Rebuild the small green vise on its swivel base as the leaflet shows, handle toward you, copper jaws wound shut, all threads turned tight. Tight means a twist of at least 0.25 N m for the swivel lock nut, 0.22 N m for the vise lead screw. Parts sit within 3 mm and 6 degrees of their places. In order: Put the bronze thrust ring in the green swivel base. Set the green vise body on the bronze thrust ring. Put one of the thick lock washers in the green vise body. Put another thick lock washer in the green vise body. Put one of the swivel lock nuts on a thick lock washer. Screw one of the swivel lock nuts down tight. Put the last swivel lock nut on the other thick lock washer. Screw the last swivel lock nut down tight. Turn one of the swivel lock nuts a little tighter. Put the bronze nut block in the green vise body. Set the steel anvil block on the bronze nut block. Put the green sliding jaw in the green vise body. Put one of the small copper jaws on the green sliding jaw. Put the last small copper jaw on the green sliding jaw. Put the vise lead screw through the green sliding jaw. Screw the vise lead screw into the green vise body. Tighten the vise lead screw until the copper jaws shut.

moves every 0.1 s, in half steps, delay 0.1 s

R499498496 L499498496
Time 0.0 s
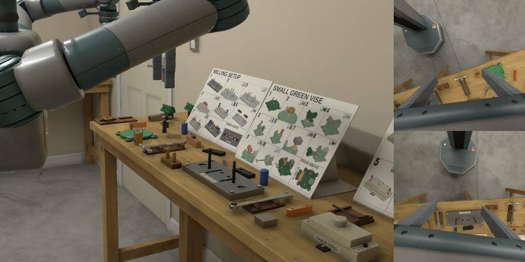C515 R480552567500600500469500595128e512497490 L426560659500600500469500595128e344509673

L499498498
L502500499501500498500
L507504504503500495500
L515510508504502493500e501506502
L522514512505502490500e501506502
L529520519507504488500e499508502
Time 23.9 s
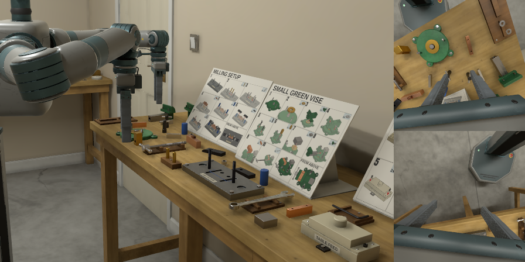C515 R453589571500600500482500598128e422536494 L461603756499600499478501598064e392541806

L587504601501488498500
L587504601501488498500
L587504601501488498500e542496481
L587504601501490498500
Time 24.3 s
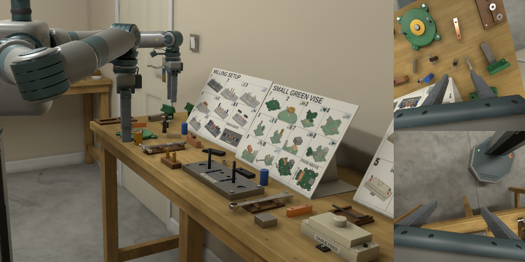C515 R453589571500600500482500598128e422536494 L475604772499600499472501596064e396542805

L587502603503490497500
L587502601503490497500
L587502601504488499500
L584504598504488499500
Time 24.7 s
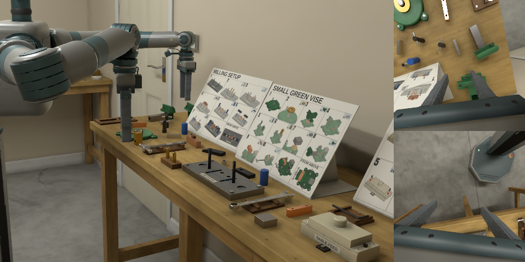C515 R453589571500600500482500598128e422536494 L489605788499600499466501594064e404541801

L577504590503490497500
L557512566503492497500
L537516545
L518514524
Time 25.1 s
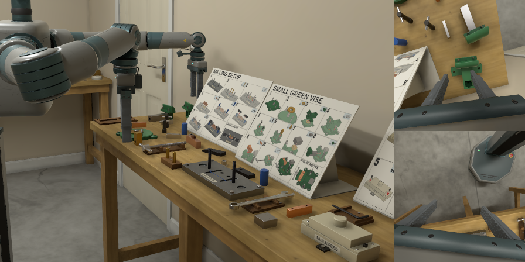C515 R453589571500600500482500598128e422536494 L501606801499600499461501592064e415541793

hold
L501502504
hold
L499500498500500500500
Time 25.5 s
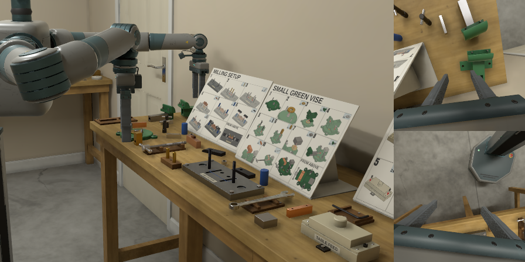C515 R453589571500600500482500598128e421536494 L503608803500600500461500592064e418542791

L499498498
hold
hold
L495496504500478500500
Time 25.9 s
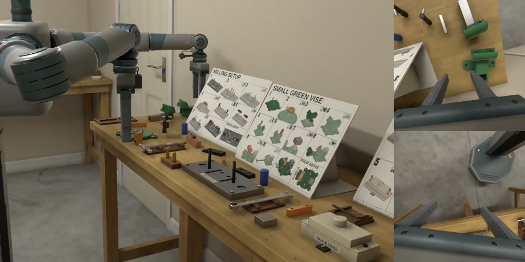C515 R453589571500600500482500598128e421536494 L503608803500600500461500592064e418542791

L492496509500456500500
L489496514500434500500
L488496516500420500500
L487496519500412500500
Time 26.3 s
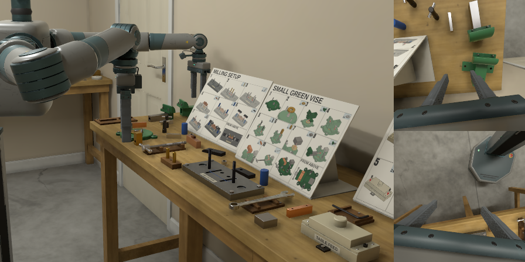C515 R453589571500600500482500598128e421536494 L502608805500600500440500580064e418542791

L487496519500408500500
L487496519500408500500
L487496519500408500500
L487494519500408500500
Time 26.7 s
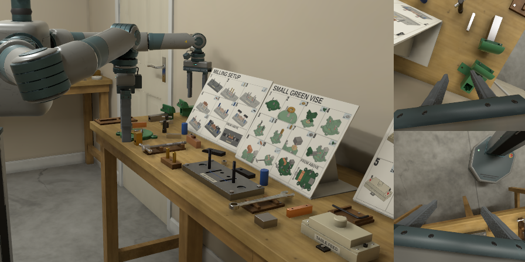C515 R453589571500600500482500598128e421536494 L501608808500600500409500541064e417542792

L487494519500408500500
L486494517499408498500
L486496517499408498500
L486496517500408500500
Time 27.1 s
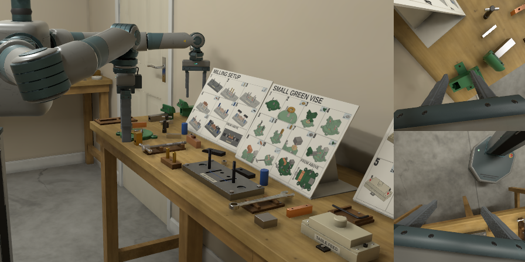C515 R453589571500600500482500598128e421536494 L499607811500600500400500492064e415542793

L487496519500408500500
L487494519500408500500
L487494519500408500500
L487494519500406500500
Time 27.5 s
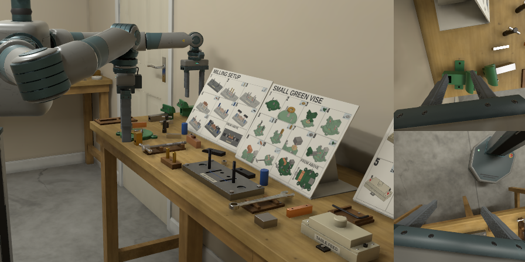C515 R453589571500600500482500598128e421536494 L497607814500600500417500444064e414542794

L487496519500406500500
L487496519500408500500
L487496519500408500500
L487496519500408500500
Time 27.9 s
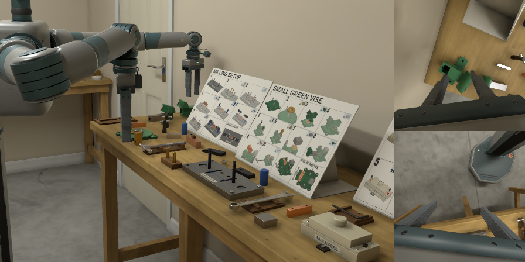C515 R453589571500600500482500598128e421536494 L495606817500600500455500411064e413542795

L486496517500408500500e501492502
L488496516500408500500
L488498514500410500500
L489506512500426500500
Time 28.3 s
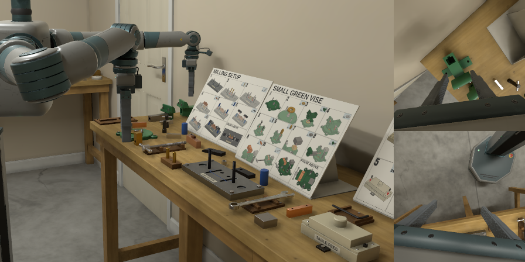C515 R453589571500600500482500598128e421537494 L494606820500600500505500400064e412541795

L491514511500446500500
hold
L495506504502486499500
hold
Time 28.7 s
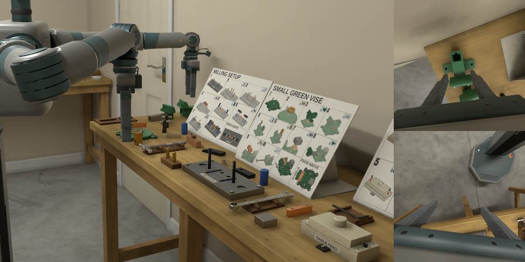C515 R453589571500600500482500598128e422537494 L493608821500600499533499406064e411542796

hold
L498498499500500500500
hold
hold
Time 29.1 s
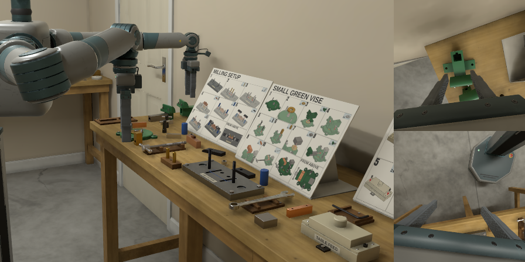C515 R453589571500600500482500598128e422537494 L493608822500600500534500406064e411542796

L498514499500500500491
L496532499
L496558499
L498576501
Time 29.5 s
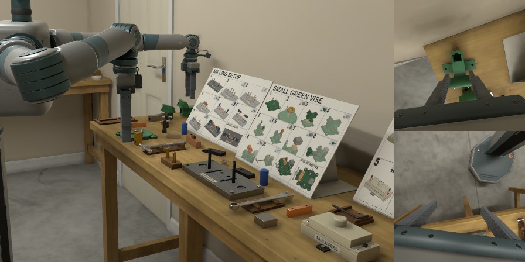C515 R453589571500600500482500598128e422537494 L493610821500600500534500406055e411543796

L498584499
L498578499
L498564499
L498546499
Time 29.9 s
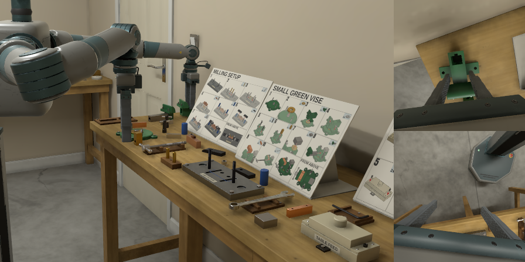C515 R453589571500600500482500598128e422537494 L493624822500600500534500406055e411549795

L499526498
L498512499
hold
L498500499500500500460
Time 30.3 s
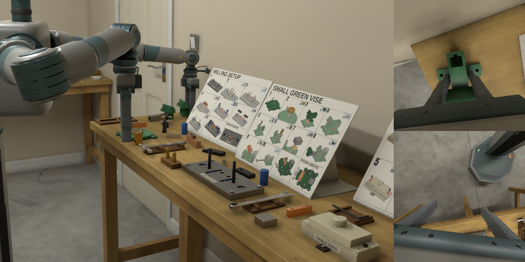C515 R453589571500600500482500598128e421537494 L493629822500600500534500406055e412552795

L498498499500500500460
L498498499500500500460
L498498499500500500490
L498498499500500500490
L498498499500500500490
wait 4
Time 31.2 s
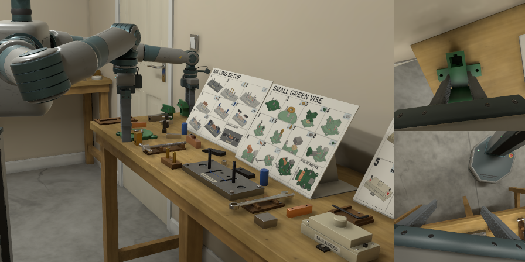C515 R453589571500600500482500598128e422537494 L492629822500600500534500406042e412552795

L498480499
L497458497
L493424490
L487390477
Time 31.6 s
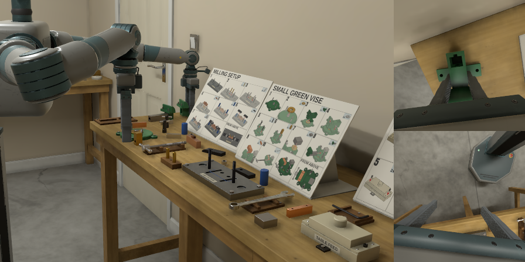C515 R454589572500600500482500598128e422537494 L492629822500600500534500406042e411552795

L472368450499498498500
L457380425499496498500
L445410400499496498500
L437444385500494500500
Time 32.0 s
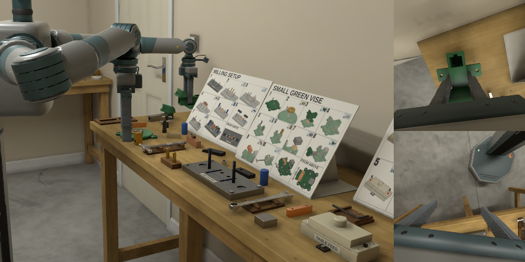C515 R453589572500600500482500598128e421537494 L489613816500600500535500406042e405545800

L434468376498494501500
L431480372498494501500
L428484371498494501500
L428486371498494501500
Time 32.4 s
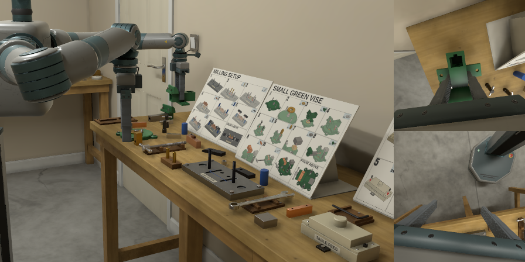C515 R453589572500600500482500598128e421537494 L479607798500600501538500408042e394543805

L428486371498494501500
L430486371498494501500
L430486371498494501500e494500502
L430488371498494501500e500498500
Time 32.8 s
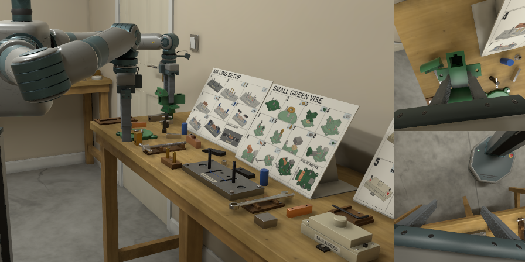C515 R453589572500600500482500598128e421537494 L468607779501600501542500409042e388544808

L428488371498494501500e506498498
L428488371498494501500e519498492
L428488371498494501500e526502490
L430488371498494501500e536498487
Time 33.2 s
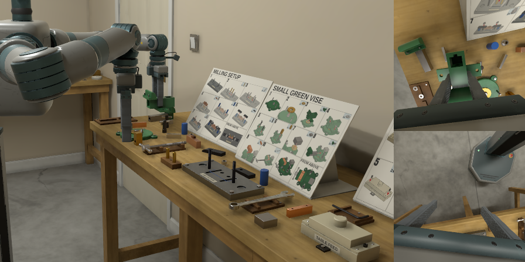C515 R453589571500600500482500598128e421536494 L457607759501600501545500411042e387544808

L430490371498494501500e547500482
L431490372498494501500e556500477
L433502380499494502500e564512470
L441514394e562514471
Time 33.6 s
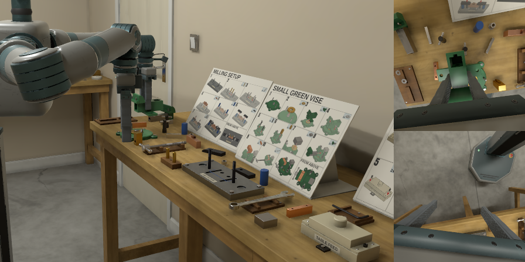C515 R453589571500600500482500598128e422537494 L446607739501600500548500412042e393544806

L457528427e548522473
L475532457498498501500e526522484
L488522481e510518493
Le503510497
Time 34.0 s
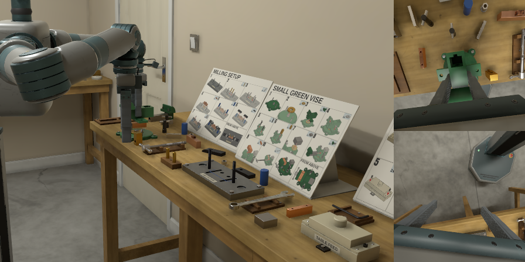C515 R453589571500600500482500598128e422536494 L439612726500600500550500413042e401547802

hold
hold
L498490499
hold
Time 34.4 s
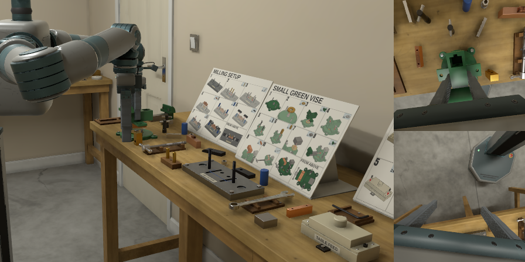C515 R453589571500600500482500598128e421536494 L438614725500600500550500413042e401549801

hold
hold
L498488499
L497488497
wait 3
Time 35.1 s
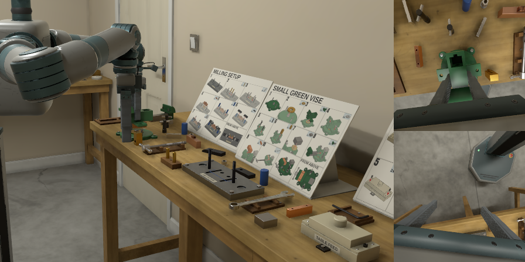C515 R453589571500600500482500598128e421536494 L438614725500600500550500413042e401549801

hold
L498494499
L498498499
L498502499
L498504499
L498504499
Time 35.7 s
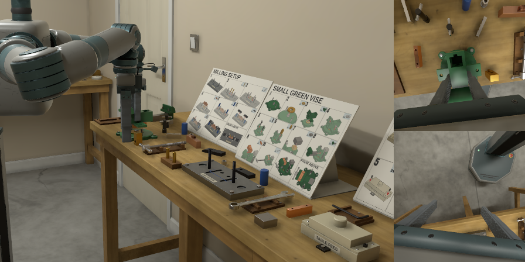C515 R453589571500600500482500598128e421536494 L438615724500600499550500413042e401550801

L498504499e502502499
L498504499e502502499
L498504499e502502499
L498504499500502500500e503504497
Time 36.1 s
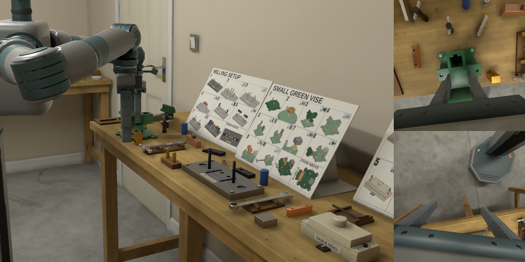C515 R453589571500600500482500598128e421536494 L438618724500600500550500414042e402551801

L498504499e500506500
L498504499e500504500
L498504499500500500500e500506500
L498504499e503504497
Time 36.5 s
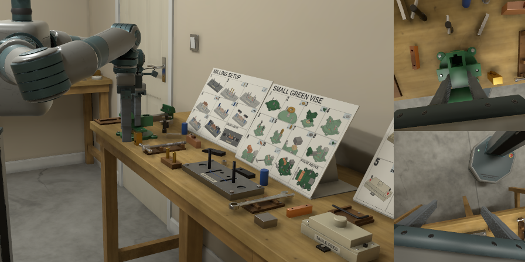C515 R453589571500600500482500598128e421536494 L439620724500600500550500413042e401552801

L498508499e505506496
L499488498501500502500
hold
hold
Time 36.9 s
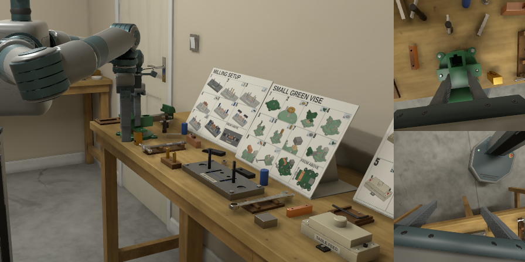C515 R453589571500600500482500598128e422536494 L438621725502600498550498413042e400553802

hold
hold
hold
L497488497
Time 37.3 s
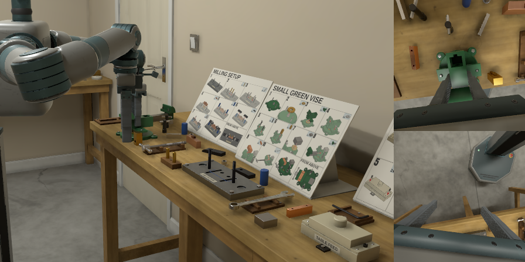C515 R454589571500600500482500598128e422536494 L439621725500600500550500413042e402553801

L497492497500500500500
L497498497
L497502497
L497504497
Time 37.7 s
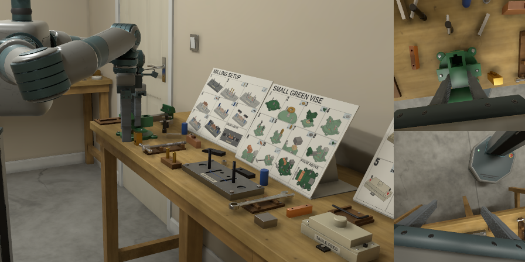C515 R453589571500600500482500598128e422536494 L439621724500600500550500413042e402553801

L497506497
L498504499
hold
hold
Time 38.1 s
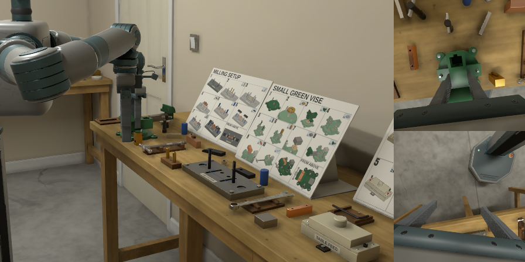C515 R453589571500600500482500598128e422536494 L439623725500600500550500413042e402554801

hold
L498488499500500500500
hold
hold
hold
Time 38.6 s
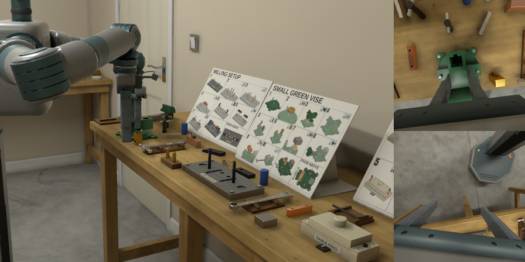C515 R453589571500600500482500598128e422536494 L439623725500600500550500413042e401554801

hold
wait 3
L498498499500500500512
hold
hold
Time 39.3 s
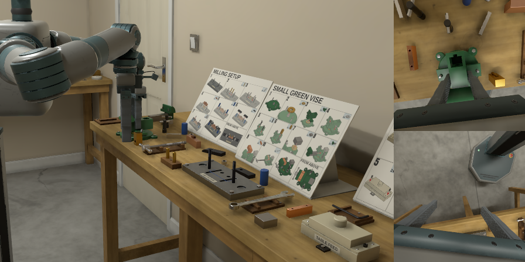C515 R453589571500600500482500598128e422536494 L439623724500600500550500413054e402554801

hold
L498500501
L498486501
L498468499
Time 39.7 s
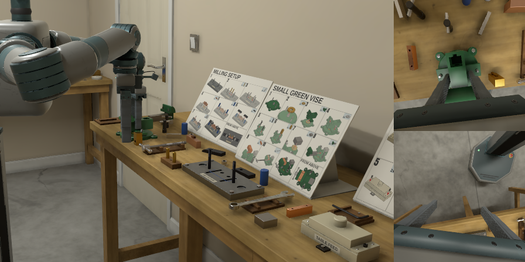C515 R453589571500600500482500598128e422536494 L439623724500600500550500413054e402554801

L498436499
L495412504
L487410527
L477430555
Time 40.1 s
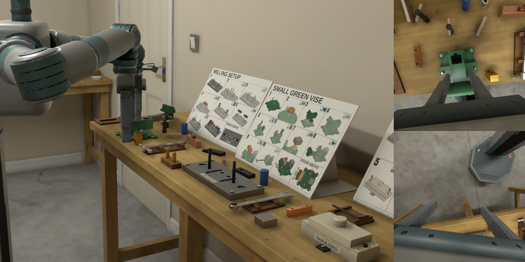C515 R453589571500600500482500598128e422536494 L438613724500600500550500413054e402550801

L466466587500502500500
L457498609
L452520621e356490549
L452528625
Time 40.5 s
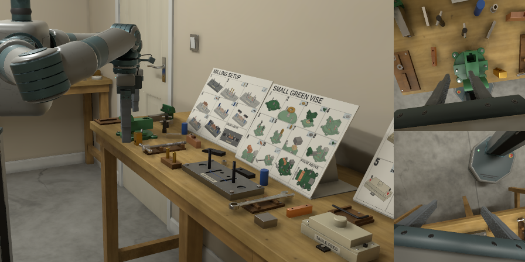C515 R453589571500600500482500598128e422536494 L434608738500600500549500413054e389546807

L452530625
L452532625
L450534626
L450534628
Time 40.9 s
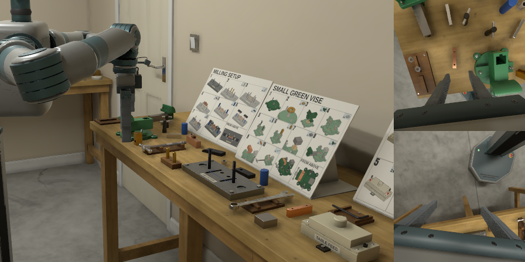C515 R453589571500600500482500598128e422537494 L427613758500600500549500413054e365545813

L450532626
L450532626502502499500
L452530621
L456530611502502499490
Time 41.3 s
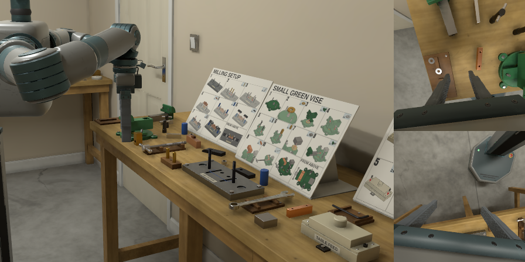C515 R453589571500600500482500598128e422537494 L419619778500600500549500413054e345543814

L467530585
L477530557
L488522529
L493512512
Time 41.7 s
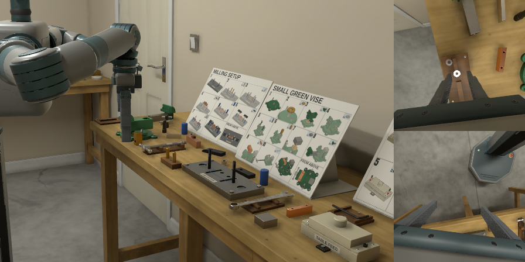C515 R453589571500600500482500598128e422537494 L414624791500600500548500412044e334541813

hold
hold
hold
hold
L498508499500500500492
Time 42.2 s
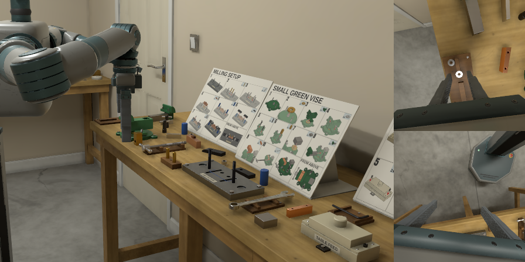C515 R453589571500600500482500598128e422537494 L414625792500600500548500412044e333540813

L496518501
L496524501
L498524501
L498516499
